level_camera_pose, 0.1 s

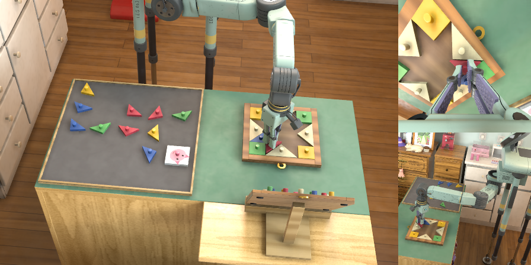R 256 1234 1073, 0 100 0, -74 0 -68, 10. Base. Camera 2022, 2 75 66, 100 -3 0
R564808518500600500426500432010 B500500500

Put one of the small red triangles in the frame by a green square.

R564810517500600500427500432000
